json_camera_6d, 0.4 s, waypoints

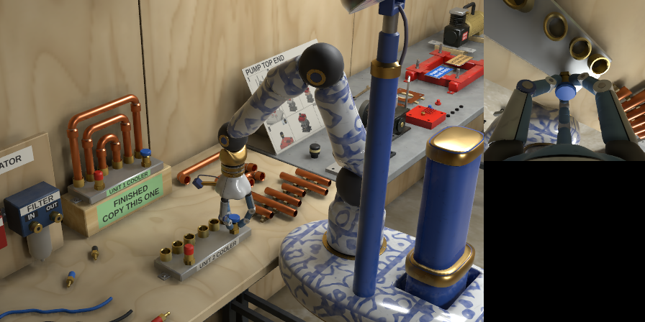R -23 160 1828, -1 88 47, 54 -39 74, 16, tips 0 -13 146, 14 9 146, -16 9 146. Base. Camera 1053, 0 -88 -47
{"arm": {"position": [-0.023, 0.160, 1.828], "rotation": [-0.842, -0.257, 0.474, 0.540, -0.393, 0.745], "gripper": 0.016, "thumb": [0.000, -0.013, 0.146], "index": [0.014, 0.009, 0.146], "middle": [-0.016, 0.009, 0.146]}, "base": [0.000, 0.000, 0.000]}

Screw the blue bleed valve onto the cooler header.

{"arm": {"position": [-0.023, 0.160, 1.831], "rotation": [-0.102, -0.469, 0.877, 0.995, -0.050, 0.089], "gripper": 0.002, "thumb": [0.001, 0.003, 0.138], "index": [-0.008, -0.003, 0.133], "middle": [0.003, -0.002, 0.135]}, "base": [0.000, 0.000, 0.000]}
